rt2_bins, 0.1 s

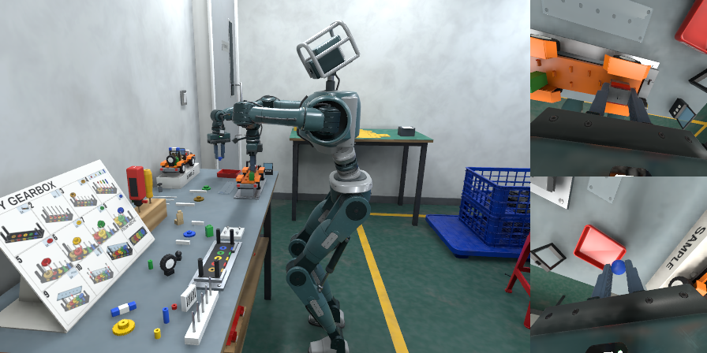R 569 -178 912, 0 0 -100, 78 63 0, 23. L 375 -63 888, 0 0 -100, 1 -100 0, 33. Base. Camera 119 1523 1298, 12 -95 -27, -99 -12 -1

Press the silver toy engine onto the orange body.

0 128 128 128 128 128 128 254 128 128 128 128 128 128 255 128 128 128
